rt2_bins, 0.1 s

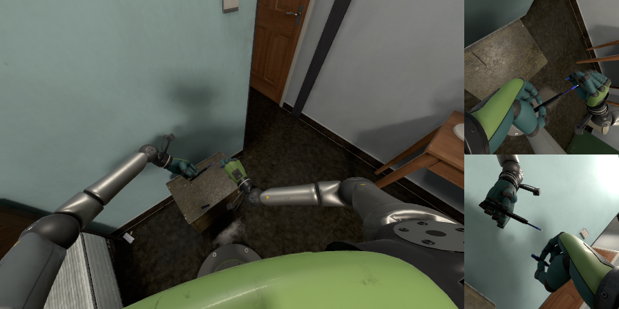R 520 -85 319, 83 15 -54, 46 37 81, 0, tips 18 36 105, 19 53 108, 7 45 63, -10 43 56, -22 42 51. L 476 44 327, -74 -62 -28, -55 31 78, 0, tips 18 -36 106, 19 -56 107, 6 -45 62, -10 -43 56, -22 -42 51. Camera 120 -19 949, 57 -15 -81, -25 -97 0

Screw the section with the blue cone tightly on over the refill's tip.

0 129 127 140 127 117 130 255 128 128 128 128 128 128 128 128 128 128 128 128 128 128 128 128 126 127 135 132 129 254 128 129 129 128 127 129 128 128 128 128 128 128 128 128 128
